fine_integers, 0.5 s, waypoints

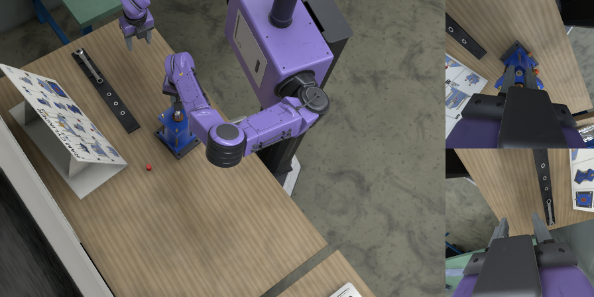R 401 -220 262, 0 0 -100, 100 6 0, 52. L 341 -18 172, 0 0 -100, -82 58 0, 22. Base. Camera 667 755 1688, -24 -34 -91, -91 40 9
40078,-22013,26222,-21517,-22854,0,5190,34099,-1772,17246,-14471,27882,29,2212,0,0,0

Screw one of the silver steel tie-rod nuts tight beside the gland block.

40082,-22019,26225,-21517,-22856,-5,5190,34137,-1794,17288,-28153,13936,9,2212,2,-1,2
